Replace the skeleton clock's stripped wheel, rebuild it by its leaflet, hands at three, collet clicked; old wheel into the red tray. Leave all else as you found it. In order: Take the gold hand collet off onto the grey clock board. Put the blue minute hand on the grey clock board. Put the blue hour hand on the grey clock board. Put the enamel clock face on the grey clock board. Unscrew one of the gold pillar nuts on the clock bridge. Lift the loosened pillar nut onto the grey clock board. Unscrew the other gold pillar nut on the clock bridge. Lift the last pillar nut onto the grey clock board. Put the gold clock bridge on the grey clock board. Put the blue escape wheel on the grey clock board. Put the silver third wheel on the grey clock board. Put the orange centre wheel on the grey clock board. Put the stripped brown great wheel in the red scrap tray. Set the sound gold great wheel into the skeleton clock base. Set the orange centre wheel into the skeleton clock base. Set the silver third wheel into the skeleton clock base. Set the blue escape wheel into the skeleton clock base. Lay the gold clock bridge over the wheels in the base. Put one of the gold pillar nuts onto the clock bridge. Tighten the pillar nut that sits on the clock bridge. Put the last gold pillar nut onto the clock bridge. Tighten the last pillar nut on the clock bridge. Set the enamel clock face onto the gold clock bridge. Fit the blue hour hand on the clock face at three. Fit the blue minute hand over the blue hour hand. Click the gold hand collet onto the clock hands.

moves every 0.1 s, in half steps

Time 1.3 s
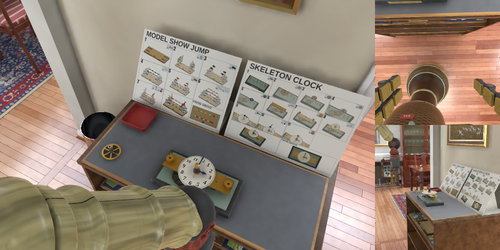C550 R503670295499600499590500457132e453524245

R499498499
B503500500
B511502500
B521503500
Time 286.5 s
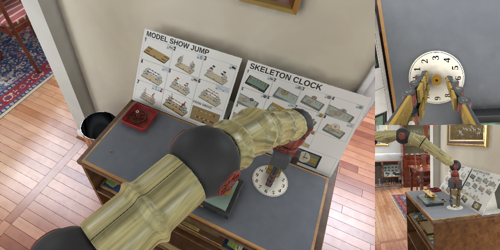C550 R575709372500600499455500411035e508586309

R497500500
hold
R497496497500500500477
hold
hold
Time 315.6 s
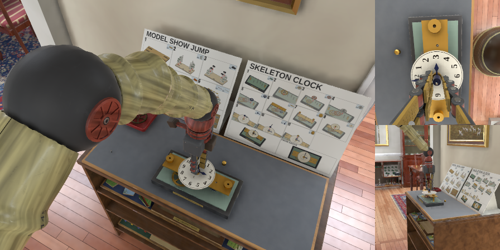C550 R511687369500600500455500411019e471547302

hold
hold
R500490497
R500478497
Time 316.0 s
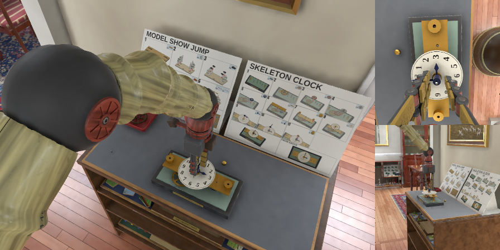C550 R511686369500600500455500411030e471547301

R506466503
R513460510
R530470520
R549492535
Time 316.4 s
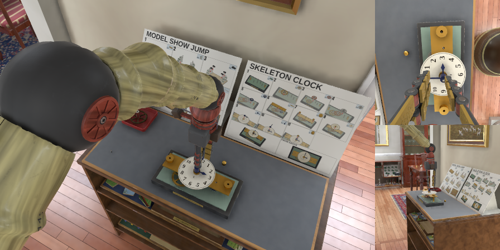C550 R516680372500600500455500411030e471545301

R565514548
R575524557
R575536554
R565552548
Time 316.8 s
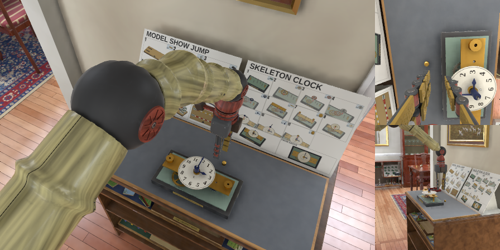C550 R531687385499600499455499411030e481558310

R548566534
R526570519
R509560505
R500538500
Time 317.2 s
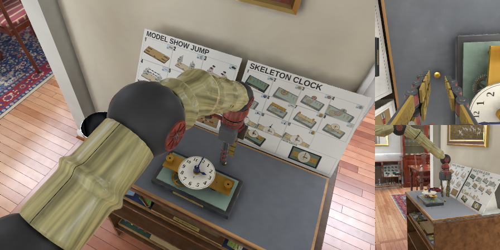C550 R537702389499600499455499411030e487571316

R499518499
R499504499
hold
hold
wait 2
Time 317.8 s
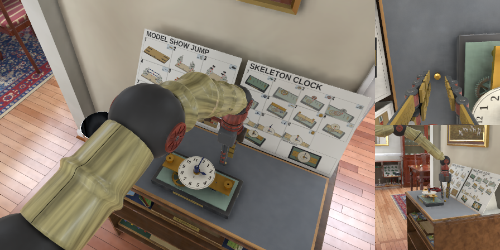C550 R537703389500600500455500411030e487573317

R498496496
hold
R497496497
hold
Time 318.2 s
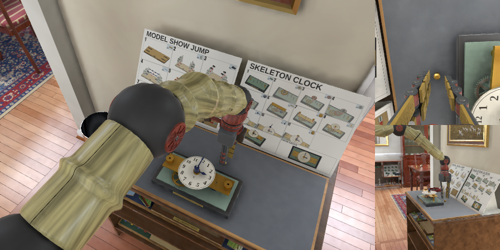C550 R536703389500600500455500411030e487573317

hold
hold
R500504497
R500514497
R499524499
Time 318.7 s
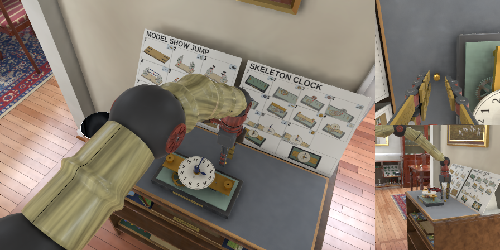C550 R536706388500600500455500411030e488574317

R499528499
R499522499
R499510499
R499502499
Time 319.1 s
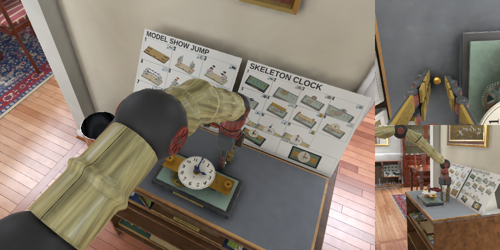C550 R536710389500600500455500411030e488577318

hold
hold
R500496497500500500478
hold
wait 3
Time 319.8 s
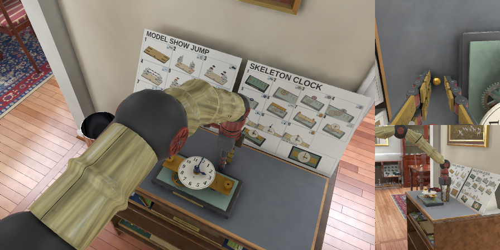C550 R536710389500600500455500411024e488577318

hold
hold
hold
hold
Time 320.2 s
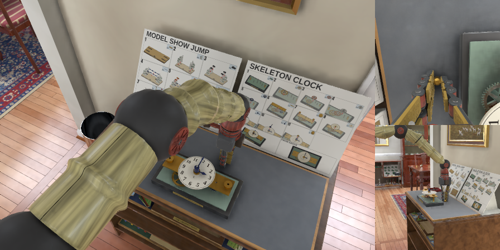C550 R536710389500600500455500411013e488577318

hold
hold
hold
R499486499
R497472497
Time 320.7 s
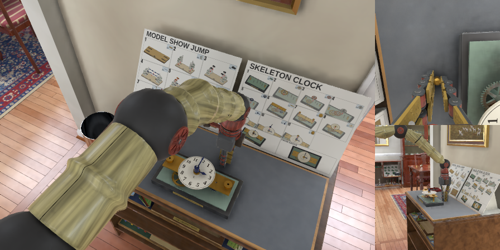C550 R536709389500600500455500411013e488577318

R494448495
R490430490
R477416481
R464412471
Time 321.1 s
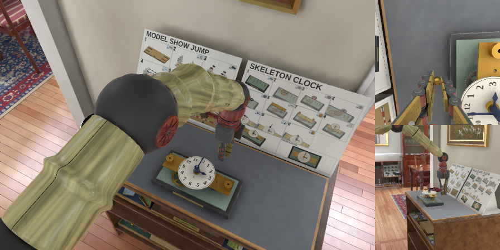C550 R533694386500600501455501411013e485566314

R449418461
R439428451
R435438447
R435442450
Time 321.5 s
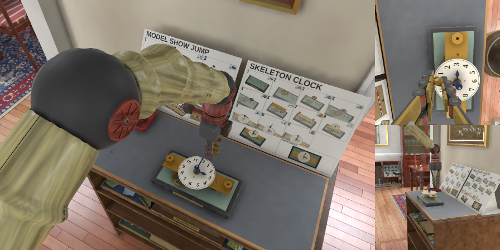C550 R520680376501600501455501411013e475549304

R443456455
R455472463
R470500477
R483522486
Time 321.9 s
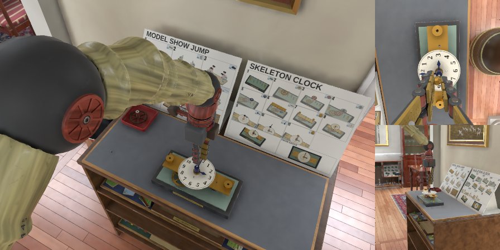C550 R511676369500600500455500411013e469542298

R494530492499502501500
R500522497
R500508497
hold
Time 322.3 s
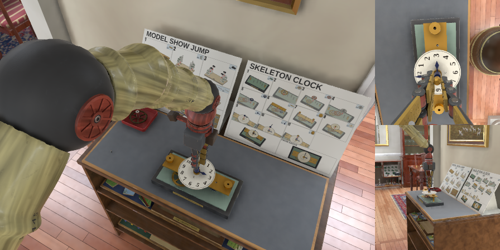C550 R511681369500600500454500411013e470544299

hold
R500496497
hold
hold
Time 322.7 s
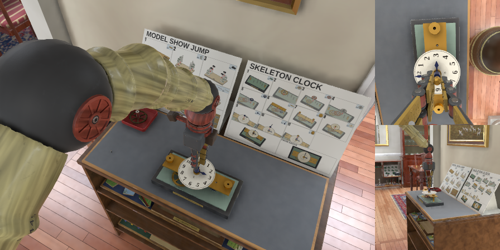C550 R511681369500600500454500411013e470544299

R501498499
hold
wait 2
R500498497
R500500497
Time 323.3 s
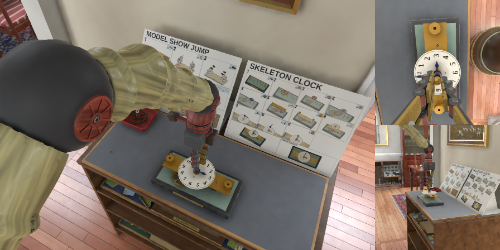C550 R511681369500600500454500411013e470544299

R500504497
R500506497
R500506497
R500506497
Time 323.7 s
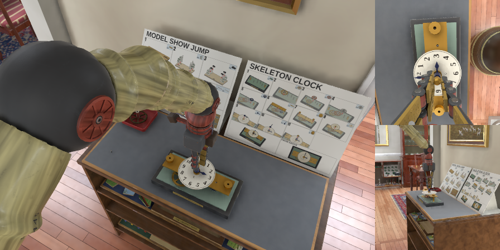C550 R511683369500600500454500411013e470545300

R500508497
R500512497
R500508497
hold
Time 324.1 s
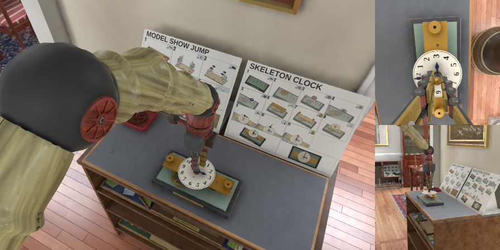C550 R511684369500600500454500411013e471546301

hold
R501506496
R501510496
R501512496
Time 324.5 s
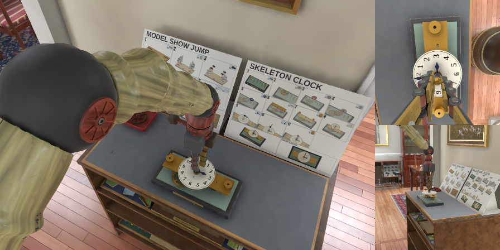C550 R511684369500600500454500411013e471546301

R500514497
R500516497
hold
hold
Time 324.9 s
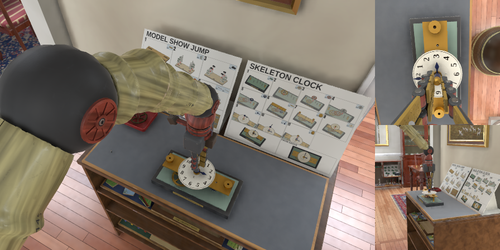C550 R511684369500600500454500411013e471546301

hold
R501510496
R501506496
R501502496
R501500496
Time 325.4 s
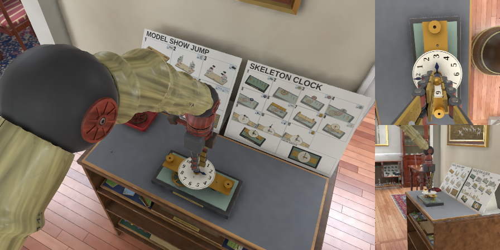C550 R511685369500600500454499411013e471546301

R501496496
R501494496
hold
hold
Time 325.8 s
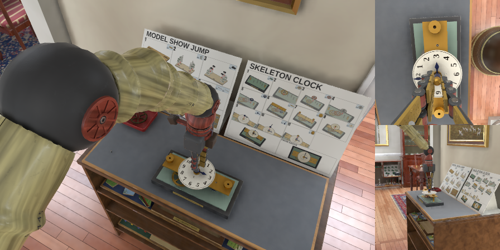C550 R511685369500600500454500411013e471546301

hold
R501494496500500500515
hold
hold
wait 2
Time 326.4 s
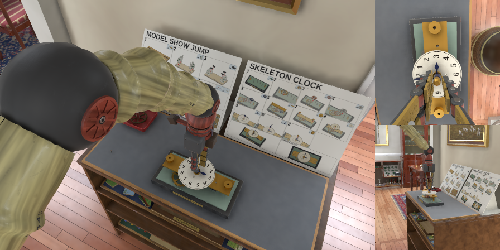C550 R511684369500600500454500411022e471545301

hold
hold
hold
R499492499
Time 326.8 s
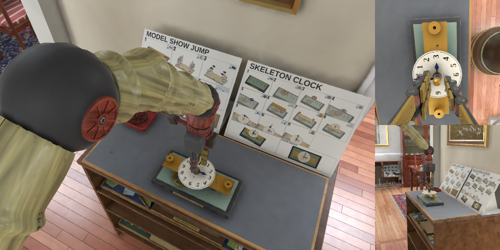C550 R511684369500600499454499411028e471546301

R499482499
R500464497
R500442497
R500420497
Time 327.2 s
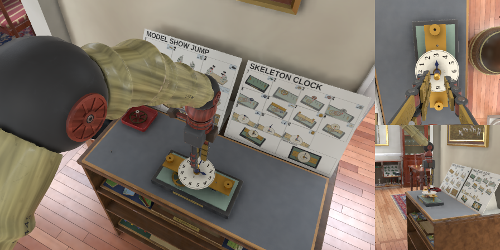C550 R511675369500600500454500411028e469542298

R500406497
R500406497
R501416499500500500500
R501436499
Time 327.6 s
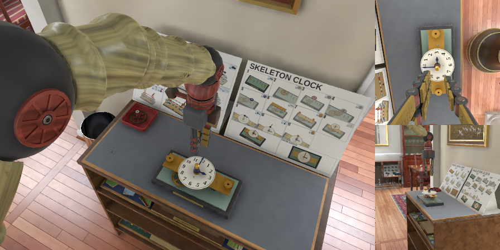C550 R511657369500600500454500411028e465534291

R501456499
R500476497
hold
hold
hold
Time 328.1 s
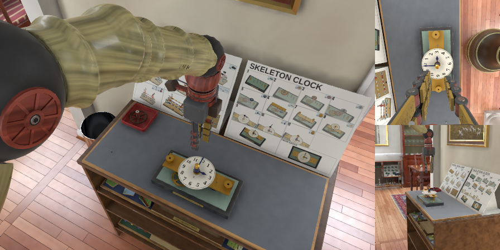C550 R511653369500600500454500411028e464532289

hold
hold
R498496496
hold
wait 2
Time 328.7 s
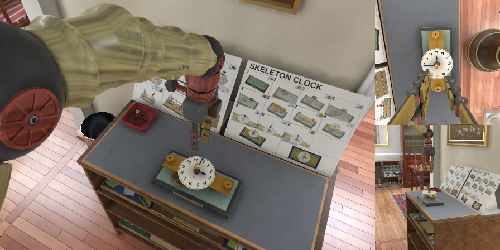C550 R511653369500600500454500411028e464532289

hold
hold
hold
hold
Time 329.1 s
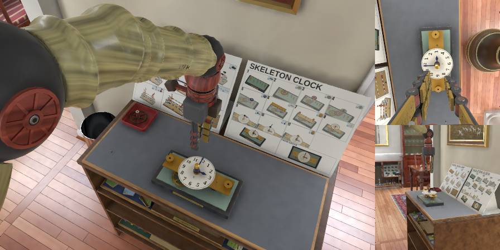C550 R511653369500600500454500411028e464532289

hold
hold
hold
hold
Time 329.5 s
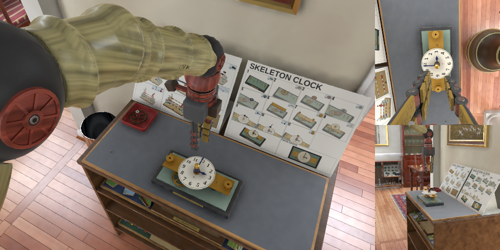C550 R511653369500600500454500411028e464532289

done
